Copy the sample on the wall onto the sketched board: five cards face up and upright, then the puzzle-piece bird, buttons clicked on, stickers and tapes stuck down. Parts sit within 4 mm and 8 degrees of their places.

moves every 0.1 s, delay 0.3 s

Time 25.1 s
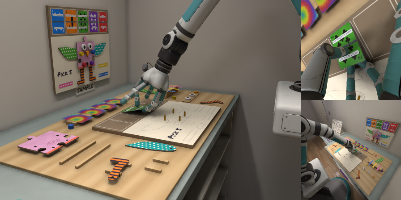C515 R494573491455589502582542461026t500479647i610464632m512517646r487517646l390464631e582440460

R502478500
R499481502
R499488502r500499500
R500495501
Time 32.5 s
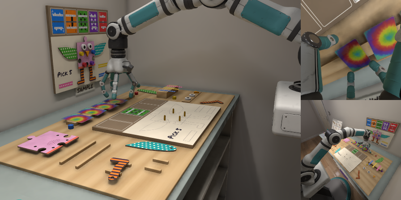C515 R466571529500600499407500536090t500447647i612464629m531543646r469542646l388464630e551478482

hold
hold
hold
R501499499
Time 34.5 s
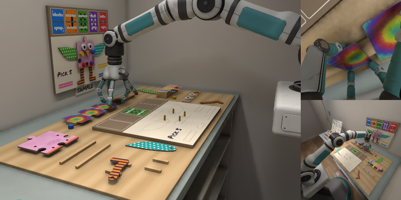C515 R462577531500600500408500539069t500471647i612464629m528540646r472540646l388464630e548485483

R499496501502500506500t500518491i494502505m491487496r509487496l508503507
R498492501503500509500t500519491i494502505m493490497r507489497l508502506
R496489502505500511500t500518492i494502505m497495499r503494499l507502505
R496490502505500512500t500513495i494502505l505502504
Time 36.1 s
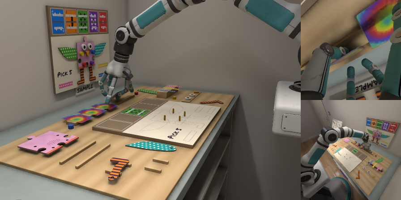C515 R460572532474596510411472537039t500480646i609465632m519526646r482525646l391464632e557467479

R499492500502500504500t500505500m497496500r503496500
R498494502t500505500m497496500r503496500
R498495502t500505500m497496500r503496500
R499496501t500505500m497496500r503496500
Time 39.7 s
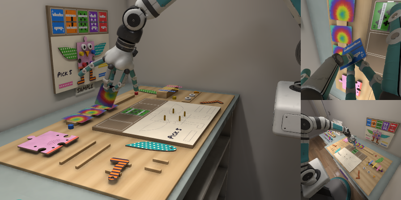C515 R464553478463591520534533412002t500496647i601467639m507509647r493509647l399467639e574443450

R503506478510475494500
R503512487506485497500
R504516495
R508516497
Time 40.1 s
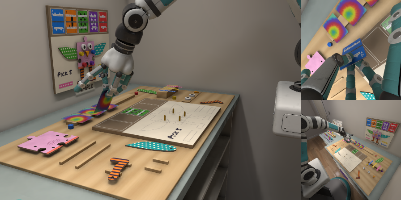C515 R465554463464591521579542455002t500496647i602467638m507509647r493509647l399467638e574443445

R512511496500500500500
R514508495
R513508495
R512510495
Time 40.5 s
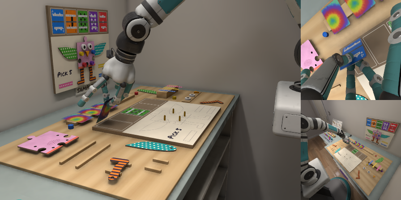C515 R467561460463591521583542464002t500496647i602467638m507509647r493509647l399467638e573443444

R510510496
R507507498
R504502500
R502500500
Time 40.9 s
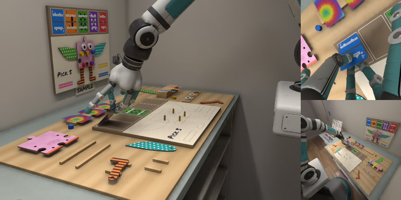C515 R472565458463591521583542464002t500496647i602467638m507510647r493509647l399467638e574443443

hold
hold
R501499501
hold
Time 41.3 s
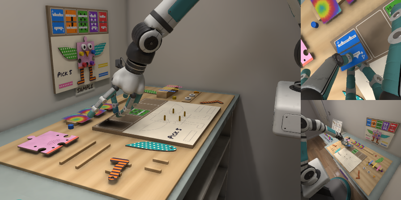C515 R473566457463591521583542464003t500496647i602467638m507510647r493509647l399467638e574443443

R501499501
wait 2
R501502501t500503499m499497499r502498499
R501504501t500501500m500499500r500499500
R500502501t500499500m500500499r499500500
R499500501m500500499r499500499
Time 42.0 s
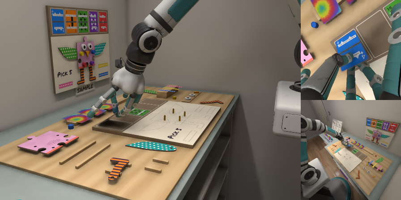C515 R473566458463591521583542464003t500496647i602467638m507511648r493510648l399467638e573443443

R501500500t500499499m500500499
R504502499t500498500m501500500r499501500
R506504498t500496500m502503500r498503500
R506507498t500489500i504498497m505505499r496505499l495498497
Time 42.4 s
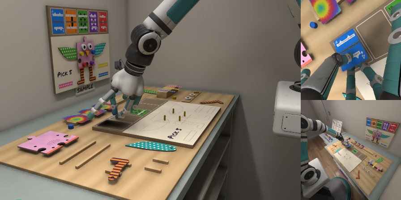C515 R473568458463591521584542464006t500495647i602467638m508512648r492511648l399467638e573443443

R507510498t500484499i508497494m507508498r495507499l492497494
R508510497t500488499i509497493m505506499l491497493
R514506495t500494500m502503500r498503500l493498494
R519499493t500499501i504499497m500500501r499500500
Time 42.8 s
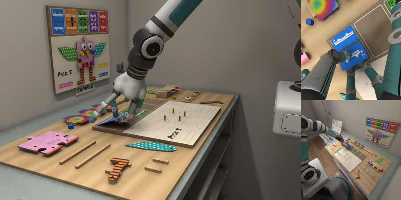C515 R475571457463591521584542464020t500484647i605466636m512516646r489515647l395466636e572444443

R515488494m499498501r501499500
R508480497t500501500m498498500l498499499
R501477500i502499498
R498480502
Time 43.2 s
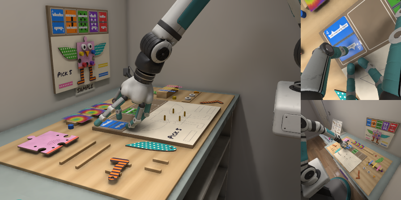C515 R481571454463591521583542464029t500478647i611464631m514519647r487518647l389464630e576442442

R499488502
R500495501i501500499l499500499
hold
hold
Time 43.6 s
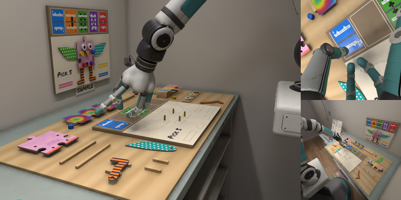C515 R481563454463591521584542464026t500479647i613463629m512518647r488517647l388463630e580439442

R490502506498500497500t500498500m501501500r499501500
R477504512496500494500t500495500m503504500r497504500
R465507518494501490500t500491500i502499498m505506500r495507500
R458508522492501488500t500490500m506508500r493508500
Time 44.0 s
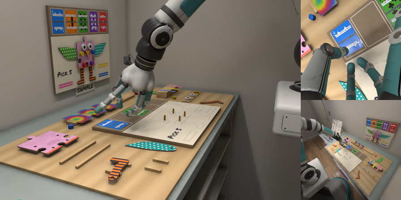C515 R479563455465592520584540464027t500479647i611464631m512518647r488517647l389464631e578440443

R457509522492501488500
R460508520493500489500r497504500
R467507516494500491500
R479507512496500495500
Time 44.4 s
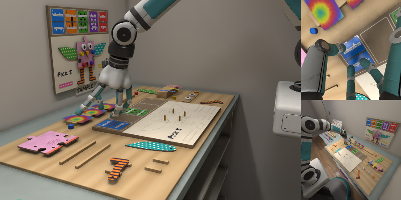C515 R461568463482598510589520459046t500468647i613463629m518525647r482525647l389464631e560453448

R490505507498500498500
R497501503
hold
hold
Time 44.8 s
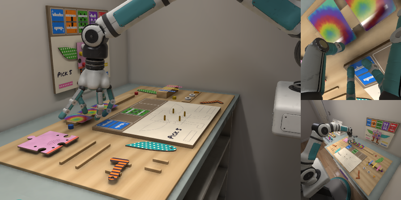C515 R451572468492600503591508458050t500467647i613463629m519527647r481527647l389464631e548466453

R501504500
R501507500
R503507500
R505504499
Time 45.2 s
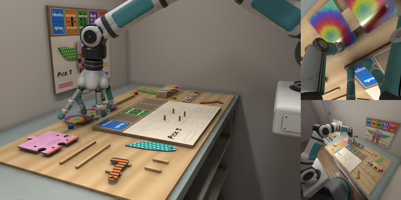C515 R451572468492600503591509458050t500467647i613463629m519527647r481527647l389464631e548467453

R506501498
R506500497
R505500498
Rm501503501
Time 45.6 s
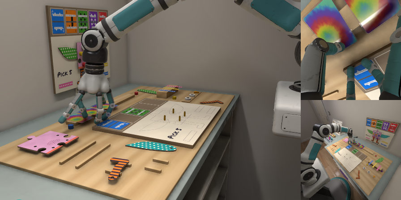C515 R452575468492600503591509458048t500467647i613463629m519525646r481526646l389464631e548467453

Rr499502501
Rm501504501
Rr499503501
R502500500
Rm502504501
Rm502505502r499504502
hold
Rr498504502
Rm502505502
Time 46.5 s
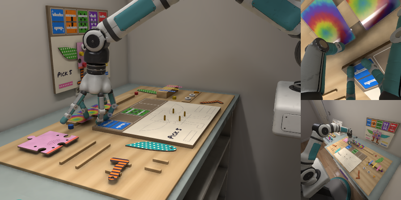C515 R453574467492600503591509458049t500467647i613463629m519526646r481526646l389464631e549466452

Rr498505501
R500499501
R499496503
R499490503r498503501
R499483502m501500500r500499500
R500481501m499497499r501497499
R501484501
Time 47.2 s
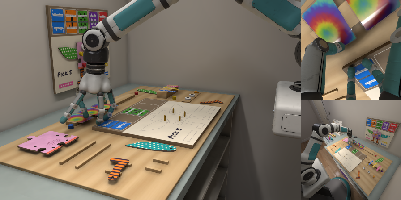C515 R452574468492600503591508458054t500467647i613463629m520530648r480530647l389464631e549466453

R501491500
R501496500
hold
hold
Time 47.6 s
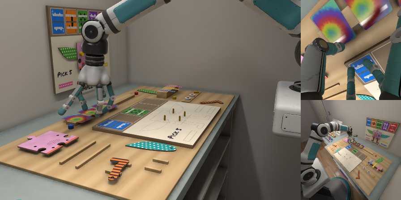C515 R452567468492600503590509458051t500467647i613463629m520528647r480528647l389464631e550464452

hold
R501499506499511500500t500498500m501501499r499501500
R502499512498523500500t500495500m503504499r497504500
R503500517497535500500t500492500m505507500r495507500
R504500520497543500500t500490500m506508500r494508500
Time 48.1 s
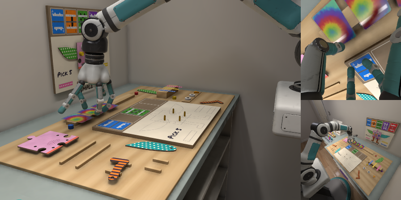C515 R452567468492600503590509456051t500467647i613463629m520527647r481527647l389464631e550464453

R505501523497547500500t500489500m507509500r493509500
R504500523497548500500t500489500m507509500r493509500
R504500523497549500500t500491500m506508500r494508500
R504500523497549500500t500494500
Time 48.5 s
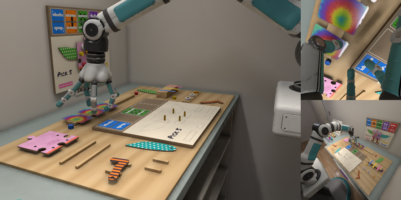C515 R453567476494600503552506415069t500457647i613463629m525534647r475534647l389464631e550466457

R504500523497548500500
R504500523498548500500
R504500523498549500500
R504500523498549500500
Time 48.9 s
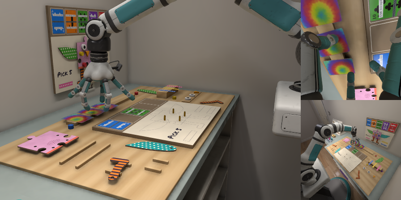C515 R454567486496600502479501402090t500447647i613463629m531543646r469543647l389464631e549468461

R504501523498548499500
R504500523499548499500
R504500523499548499500
R504500522499548500500
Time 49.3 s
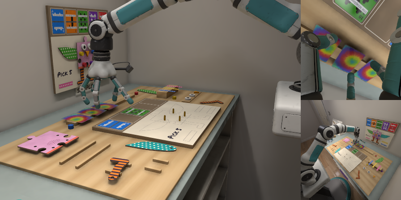C515 R456568496497600501418499443091t500446647i613463629m532543646r469543647l389464631e548471466

R504501521499546500500
R504502519499540499500
R503508513500526499500
R502511506500512500500
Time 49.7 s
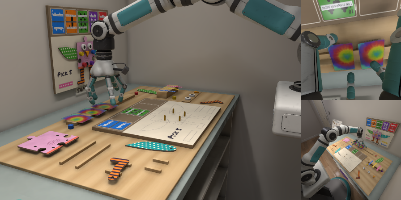C515 R457569506499600500401499513091t500446647i613463629m532543646r469543647l389464631e548475471

R502508501
R501502500
R501499500
hold
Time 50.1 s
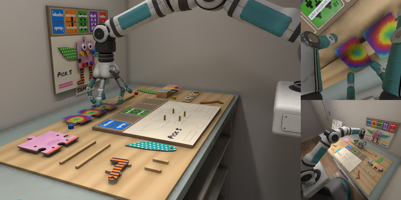C515 R458573511501600500411501545091t500446647i613463629m532543646r469543647l389464631e547478473

R501499501t500502500m499499500r501499500
R500503501t500505500m497496500r503496500
R499507501500501500500t500509500m495493500r505493500
R498508502t500510500m493491500r506491500
R497506502t500511500m493491500r507490500
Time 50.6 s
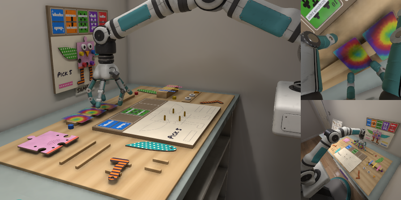C515 R457573511500600500410500544090t500447647i613463629m531543646r469543647l389464631e546478473

R497504502t500511500m493490500r507490500
R498504502t500511500m493490500r507490500
R499504502t500511500m493490500r507490500
R500505501t500508500m492490500r507489500
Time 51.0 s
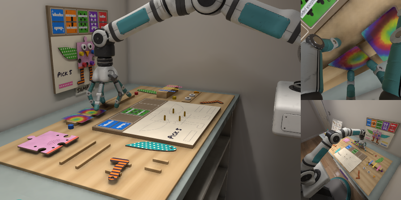C515 R455576512500600500411500545068t500460647i613463629m525534647r474535647l389464631e545482474

R500505501t500499499m492489499r508489499
R501506500t500497499m493489499r509488499
R501506500499500499500t500507498i499500501m499496498r503496498l499500499
R502505500500500499500t500517495i497501503m497493496r504493495l501500501
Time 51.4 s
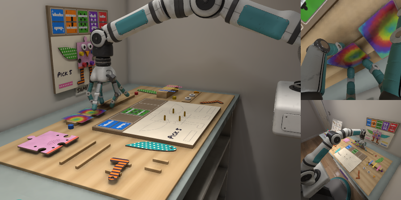C515 R453575513499600501411499545048t500469648i613463629m518526647r481527648l389464631e544484474

R503502500501500502500t500523491i494502506m494490493r506489492l504501504
R503498500503499506500t500517492i492503507m494489494r506489494l507502506
R500493501505500510500i493503506r504493497l507502506
R498489502506500512500i494502505m498496498r501497499l506502505
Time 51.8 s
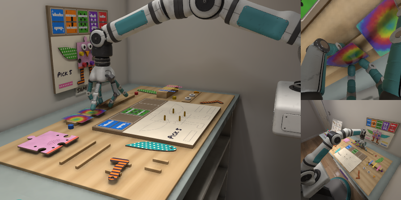C515 R453576513497600502411497545036t500473645i612464630m514521645r486522645l390464632e545482474

R498487502507500514500i494502505m500499500l505502503
R499486502506500513500l503501502
R501492500503500508500t500509497m499498500r501498500l502501502
R502497500t500503500r502498500l505502503
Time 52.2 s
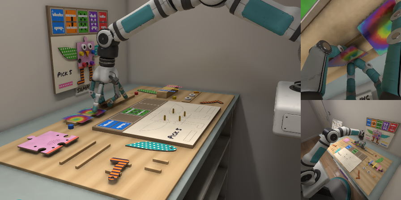C515 R453574513483598509412481544021t500475645i603466637m508512640r491513641l397466638e551470471

Rt500488508i513496489m505507506r495507506l488496490
Rt500490508m504505506r497505506
Rt500492505m504506504r496506504
Rt500506497i501499499m498497498r503496498l495498496
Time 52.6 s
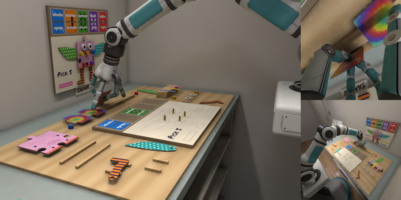C515 R452571513473596513415470543010t500490639i600468640m508511641r491512641l403468642e553466470

Rt500500501i501499499m500500501r501499500l498499498
R502499500500500501500t500503499i499500501m499498499r501498499l500500499
R505497499502500504500t500497502i501500498m502502502r498502502l499500498
R507494498505500508500t500501501i501500499m499499501r501499501
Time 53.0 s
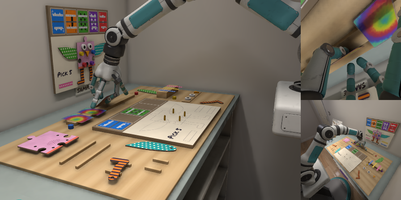C515 R452571513473596513415470543021t500483644i611464630m511515645r489516645l389464631e554466470

R506492498505500508500t500502501m499498501r501498501
R502491499503500506500t500504500m497497500r503497500
R499492501501500504500t500505500m497496500r503496500l499500500
R498493502t500504500m497496500r503496500
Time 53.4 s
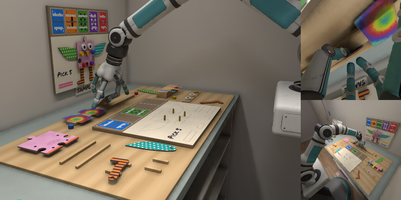C515 R454569513466592517417462541022t500482646i612464630m512516647r489516646l388464629e558460468

R498495502t500504500m497496500r503496500
R499497502t500505500m497496500r503496500
R500497501m497496500r503496500
R501496501t500505500m497495500r503495500
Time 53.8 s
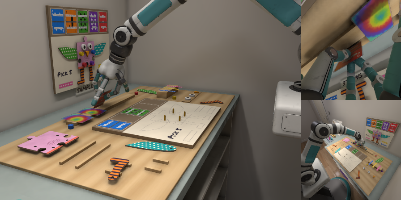C515 R453566513462590519419457541011t500487646i613463629m508511647r492512647l387463629e559459467

R501495501t500505500m495494501r504494501
R501494501t500502500m495495501r505494501
R502488500t500503497i498501501m496497496r504496496l502500502
R502481499t500507494i495502505m494494492r506494492l506502505
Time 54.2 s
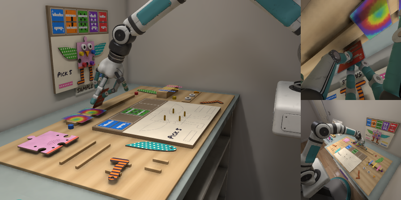C515 R452565513462590519419457541003t500492647i613463629m507507648r493508648l387464629e559459467

R503478499t500509494i494502505m494494492r507494492
R504480499t500507496i494502505l506502505
R504488500i494502505r506494494l506502505
Ri494502505l506502505
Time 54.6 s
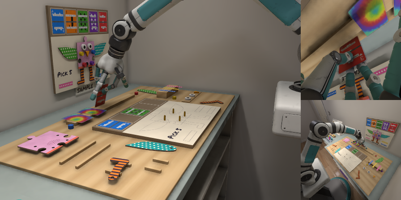C515 R452559513462590519419457541000t500494645i610464631m506506648r494506648l391465632e561456466

Ri494502504l506502504
Ri494502504l506502504
Ri494502504r506493495l507502504
Ri493502504l507502504
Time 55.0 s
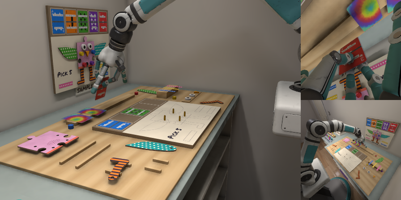C515 R453555513462590519419457541000t500494645i603467638m506506647r494507647l397467638e562455466

hold
Rl505502503
Rt500505497i497501501l504501502
hold
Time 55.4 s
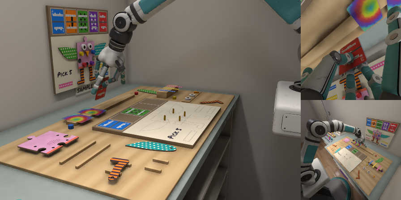C515 R453555513462590519419457541000t500494645i595469643m506506647r494507647l405469642e562455466

Ri497501501l502501501
hold
R505499502498505501500t500504498m495495496r505495496
R510499504494514503500t500503499r505496497
R516499505490525505500t500502499i501500500m496496496r504496497l499499499
